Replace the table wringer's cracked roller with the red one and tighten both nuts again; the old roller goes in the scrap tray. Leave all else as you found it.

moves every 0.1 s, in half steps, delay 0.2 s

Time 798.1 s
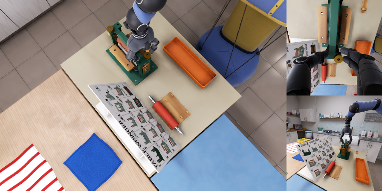C576 R493724351501600500577499564037t500471677i515526677m485535679e491609456

R540496464i500502501m500500501e508500460
R546498456e508500456
R528500473t500510498m500501500
R482500497t500511498
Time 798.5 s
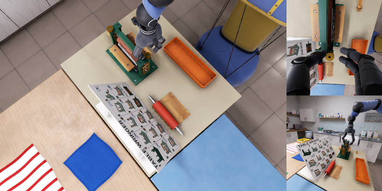C576 R500724353499600500577500564039t500464678i515527677m485526678e492607456

R459502509t500508498
R472502510
hold
hold
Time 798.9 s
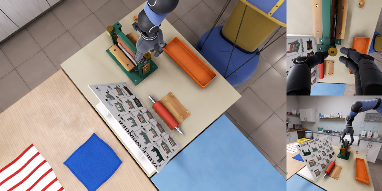C576 R500725348500600501577500564032t500472677i515527678m485527678e492608453

Rt500501500
Rt500500499
Rt500499500i500495500m500495500
Rt500499501
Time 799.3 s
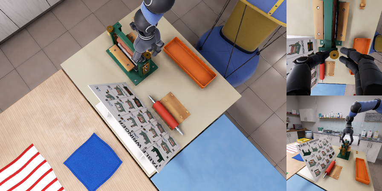C576 R499725349500600501577500564030t500474676i515527678m485527678e492608454

Rt500498501i500494500m500495500
Ri500494500m500495500
Ri500494500m500495500
Ri500494500m500495500
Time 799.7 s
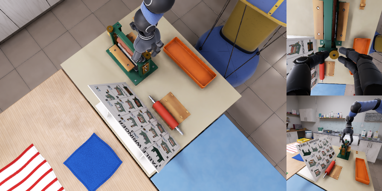C576 R498725349500600501577500564028t500473676i515523678m485523678e492608454

Ri500499500m500494500
Ri500498499m500499500
Rt500504499i500496498m500497498
Rt500509497i500492497m500494497
Rt500513496i500489496m500490496
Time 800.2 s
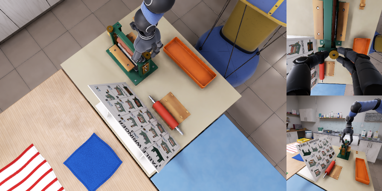C576 R499725349500600501577500564023t500472677i515518679m485518679e492608454

Ri500488496m500490496
Rm500489496
R502494499t500511496
R502492499
R502490499
hold
R502490499
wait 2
R502490499498460501500e506490500
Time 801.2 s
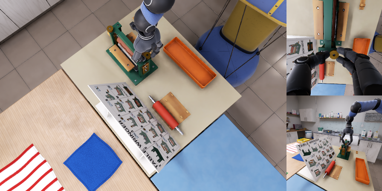C576 R499725349500600501577499564019t500475676i515517678m485517678e492608454

R502490499498420501500e512480499
R502490499498404501500e513478496
R504490499500402500500e513480496
R504490499500402500500e515480496
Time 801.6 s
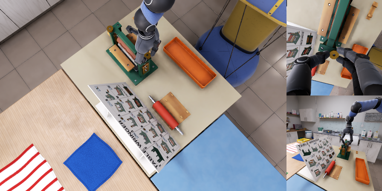C576 R498725349500600500549500587019t500475676i515517678m485517678e493606454

R504490499498402501500e516480498
R504490499498402501500e516478498
R504490499500402500500e515480496
R504492499500404500500e517480493
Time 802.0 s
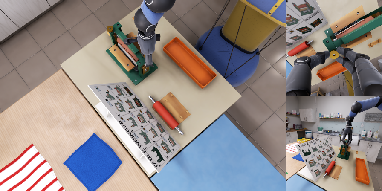C576 R498725349500600500479500598019t500475676i515517678m485517678e497601453

R504492499499404498500e517478495
R504490501499402498500e517478495
R502496501500402500500e517482493
R502498501500404500500
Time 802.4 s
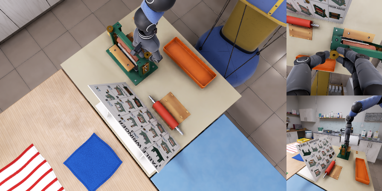C576 R498724349500600500420500561018t500475676i515516678m485517678e501595452

R504498501500410500500e518482491
R504498501500442500500
hold
hold
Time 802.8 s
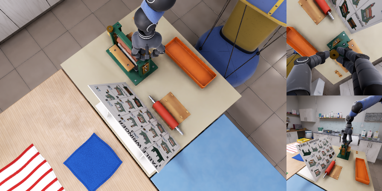C576 R498724349500600500400500498018t500475676i515516678m485516678e505590450

hold
R502476501e488508510
R505458496500504500500e481516514
R522462475500518500500e472536495
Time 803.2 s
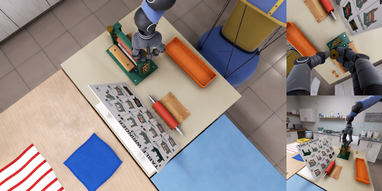C576 R498724349500600500400500495018t500475676i515516678m485516678e506590450

R538484452500538500500e463558465
R549512432502554499500e466568437
R554530427502562499500
R554556435500568500500
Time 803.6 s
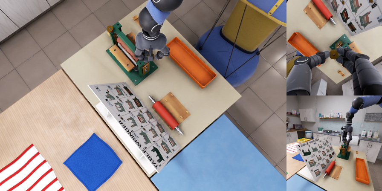C576 R503718342500600499401500513018t500475676i515516678m485516678e501596449

R541586453499578502500
R526614474498584501500
R510628491498586501500e458596462
R502630501498586501500e459596474
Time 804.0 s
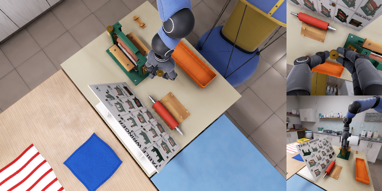C576 R512733330499600501421499562018t500475676i515516678m485516678e498608434

R503624503498586501500e462598477
R505606503498578501500e468592482
R504580501498564501500e478570488
R504554501498542501500
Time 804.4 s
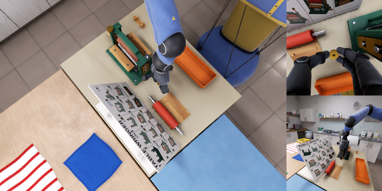C576 R513760329500600501473499596018t500475676i515516678m485516678e490628426

R502532501498520501500
R502516501
hold
hold
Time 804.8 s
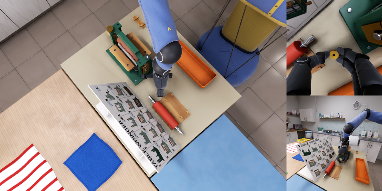C576 R513771329500600500499500600018t500475676i515516678m485516678e487638424

Rt500509497i500491496m500492497
Rt500503499i500497499m500497499
Rt500499500i500501500m500501500
Rt500498500i500502500m500502500
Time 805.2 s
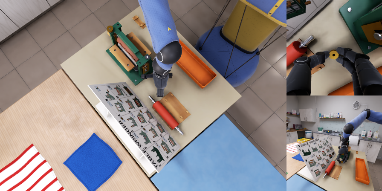C576 R513771329500600500499500600019t500475676i515516678m485516678e487639424

Rt500498500i500504500m500504500
Rt500496500i500505500m500505500
Rt500494500i500512500m500512500
R502500501t500493501i500513501m500512501
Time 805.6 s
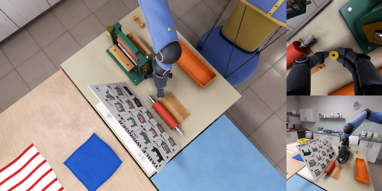C576 R513771329500600500499500600023t500472676i515518677m485518677e487639424

Rt500493501i500512501m500511501
R502490501t500498501i500507501m500506501
R502478501t500503500i500498500m500499500
R502460501t500510498i500491499m500491499
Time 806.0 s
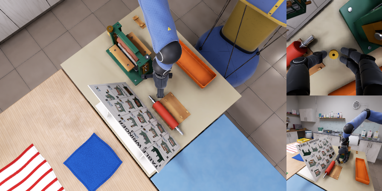C576 R513771329500600500499500600039t500466676i515528677m485528677e487639424

R502442501t500514496i500487497m500487497
R502422501t500500501i500501500m500501500
R502406501502502499500t500496502m500505501e513450515
R502386499502506499500i500506502e519440515
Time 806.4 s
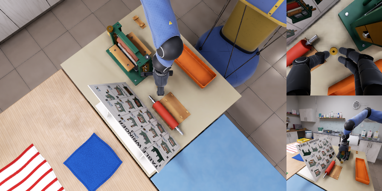C576 R513762329500600499498501600023t500476674i515522676m485521676e487635426

R503372497501506502500e522436519
R502366499501506502500e523436523
R497366505502508499500e524438525
R476382525502508499500e514448542
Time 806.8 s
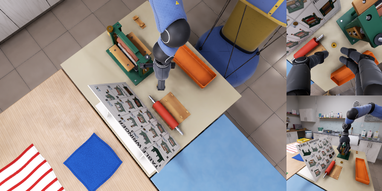C576 R513738329499600499502501600034t500471676i515528678m485527678e490622431

R450406550502508499500e503460562
R423444574502508499500e501458579
R410478586502508499500e493474585
R405494591502508499500e481500586
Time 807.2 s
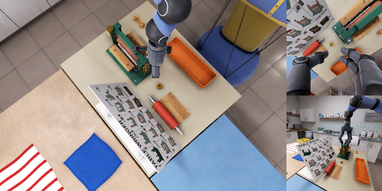C576 R505716336500600499508501600035t500471677i515528678m485528678e493610442

R405498591501508502500e474516586
R406498593501508502500e478518585
R406496593501508502500e482518582
R408496592502508501500e484520575
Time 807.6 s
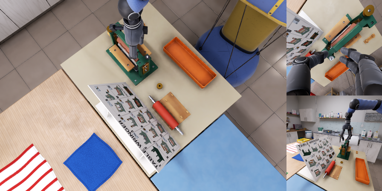C576 R485715355500600499513501599035t500471677i515528678m485528678e490608461

R409498590502506501500e486522568
R420502579502506501500e489522557
R435508564501506502500e490522544
R459514540
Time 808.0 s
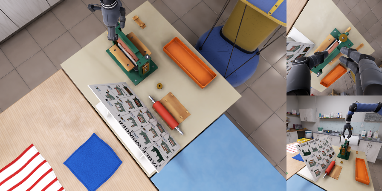C576 R464715375501600499518500598035t500471677i515528678m485528678e487612479

R483518519
R499514504
hold
hold
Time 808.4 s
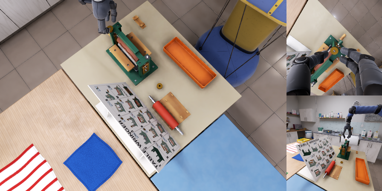C576 R456719382501600499521500598035t500471677i515528678m485528678e485615487

hold
R502504501
R502514499
R502522499
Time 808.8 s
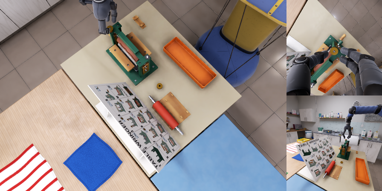C576 R457719382500600500521500598035t500471677i515528678m485528678e485616487

R501522504
R488516524
R478506539
R499500525
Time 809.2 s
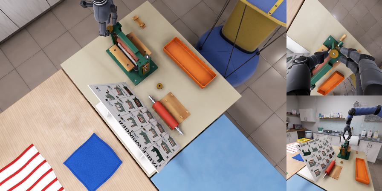C576 R456724383500600500520500598035t500471677i515528678m485528678e484618486

R533498499e501496496
R555498489t500506499
R561498489t500509498
R537498469t500510498
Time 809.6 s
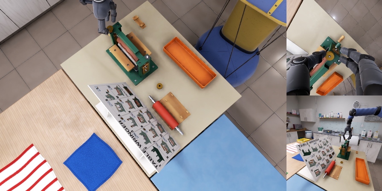C576 R456725385500600499521501598042t500463678i515528678m485528678e484619491

R502496441t500509498
R472498452t500501500
R454500484t500498501
R444498507t500497501i500490498e498506494
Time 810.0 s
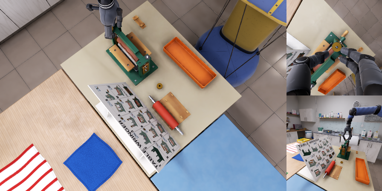C576 R461725378500600500521500598034t500474676i515534679m485528678e484618484

R447496519i500487497
R473496543i500491498m500491499
R509496562t500499500i500499500m500488498
R537494542
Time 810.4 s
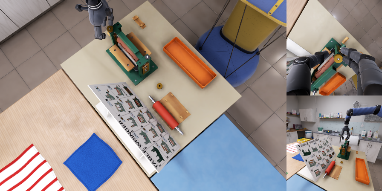C576 R450725380501600500521500598038t500471677i515527678m485536679e484618481

R549492505501500502500m500499500
R559496488
R559498490t500508498i500501500m500501500e500496494
R534498467t500509498m500501500e500492465
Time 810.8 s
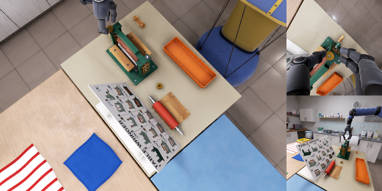C576 R457724385499600499521501598041t500463678i515527678m485527678e484619490

R502498441t500508498e499490432
R472500452t500501500
R454500486t500499501
R444498507t500498501i500490499
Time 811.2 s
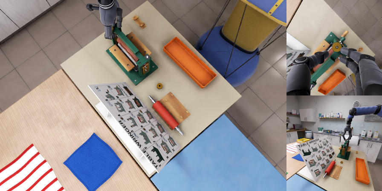C576 R461724378500600501521500598035t500473676i515534679m485528678e484617484

R447496517i500487498
R473496543i500492499m500491499
R509498562i500499500m500488498e500510566
R537496542
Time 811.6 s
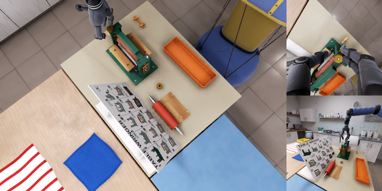C576 R450724380500600500521499598038t500471677i515527678m485536679e484618481

R549492505i500502500m500499500
R559494488m500501500
R559496490t500508498i500501500
R534496467t500509498
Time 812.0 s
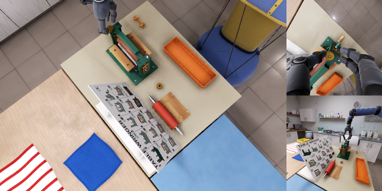C576 R455724386499600499521501598040t500464678i515527678m485527678e484618490

R502496441t500508498
R472500452t500501500e498496440
R454500486t500499500e497502476
R442498508i500490498e495510497
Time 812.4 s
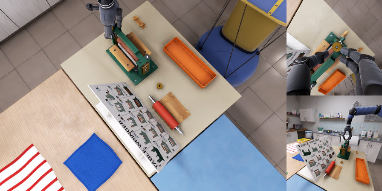C576 R461724378500600500521500598035t500473676i515534679m485528678e484617484

R447498519t500498501i500487498e495512505
R473498543m500491499e496512538
R509498562t500499500i500499500m500488498e498512565
R537494542m500494499
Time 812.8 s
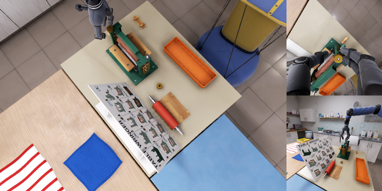C576 R450724380500600500521499598038t500471677i515527678m485536679e484617481

R549492505i500502500m500499500
R559494488m500501500
R559498490t500508499
R534498467t500510498
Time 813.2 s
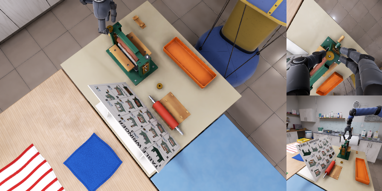C576 R455724386499600499521501598041t500464678i515527678m485527678e484618490

R502498439t500508499
R472498452t500501500e500494440
R454500486
R442498508t500498500i500490498
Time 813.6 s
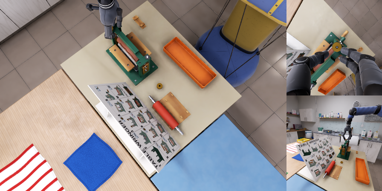C576 R461724378500600501521500598035t500473676i515534679m485528678e484617484

R447496517i500487498
R473496543t500499500m500491499
R509498562i500499500m500488498
R537496544e501506549
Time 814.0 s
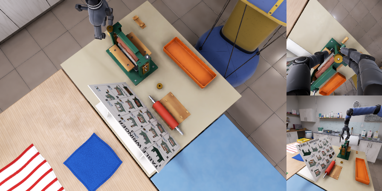C576 R450724380500600500521500598038t500471676i515527678m485536679e484617481

R549492505i500502500m500499499e503496510
R559494488m500501500e500496494
R556498493t500508499e499500498
R514500492t500509498
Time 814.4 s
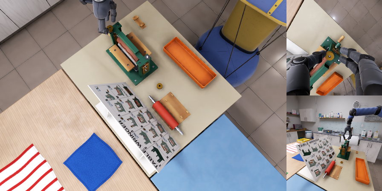C576 R456724385499600499521501598041t500463678i515527678m485527678e484618490

R472498481t500508498
R465500481t500506498
Rt500505499
Rt500500501
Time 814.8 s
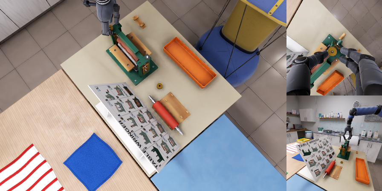C576 R457724383500600500521500598034t500471676i515528678m485528678e484617488

Rt500497501
hold
hold
hold
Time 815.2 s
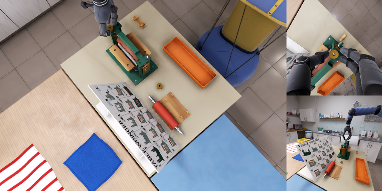C576 R456724382500600500521500598033t500472676i515528678m485528678e484617486

hold
R504496499
hold
hold
hold
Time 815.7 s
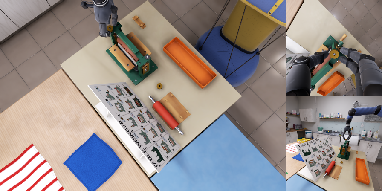C576 R456724382500600500521500598034t500471676i515528678m485528678e484617486

R486498523
R475498542
R497498528
R533496499
R557496488e502494493
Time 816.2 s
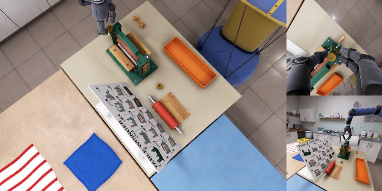C576 R454724385500600500521500598036t500469677i515528678m485528678e484619490

R559496490t500508498e502494493
R536494467t500511498e500494465
R504496439t500509498e499494432
R473500449t500502500
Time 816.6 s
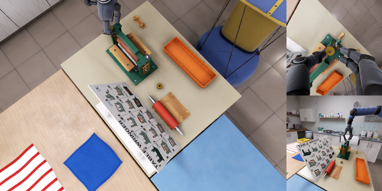C576 R460725385500600500521500598041t500464678i515528678m485528678e484618490

R454500486t500498500
R442498508t500497501i500490499
R447496517i500487498
R475496542i500492499m500491499
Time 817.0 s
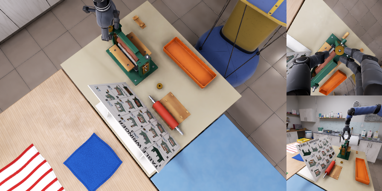C576 R459724377500600501521499598038t500473676i515539679m485528678e484616481

R509498562i500498500m500487498e498510567
R537494544i500501501e501504549
R549492505m500499500e501500510
R557494488i500502500m500501500e500498494
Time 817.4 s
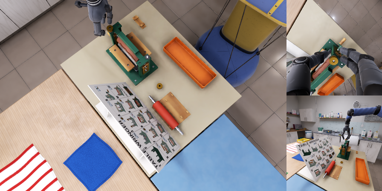C576 R451725383500600500521500598035t500470677i515526678m485530679e484618488

R557498490t500508498
R534496467t500509498
R504498441t500508498
R473498449t500501500
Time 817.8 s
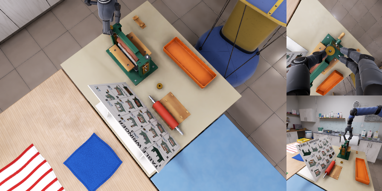C576 R461724385499600500521500598039t500466678i515528678m485527678e484617490

R454500486
R442498508i500490498
R447498519t500498500i500486497e497506505
R473496543t500499500i500491498
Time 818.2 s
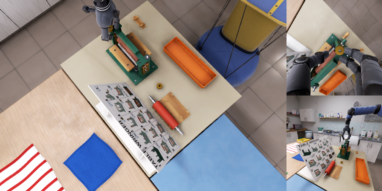C576 R459724377500600501521499598039t500472676i515539680m485528678e484617481

R509496562i500498500m500487498
R537494542i500502501m500494499
R549494505m500499500
R557496488
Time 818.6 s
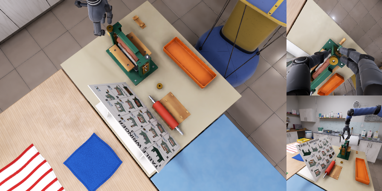C576 R451724383500600500521500598035t500471676i515526677m485530678e484618488

R557498490t500508499
R534496467t500509498m500501500e500492465
R504496441t500508498e501488431
R474498451t500501500e500496440
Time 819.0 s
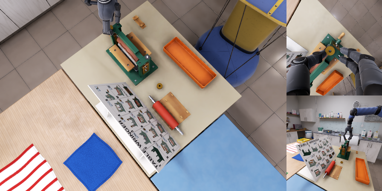C576 R461724385499600500521500598039t500466677i515528678m485527678e484618490

R454500484e495508476
R441498506t500498501i500490498e493512498
R447496517i500487497e495510505
R473496543t500499500i500491498m500491498e496512538
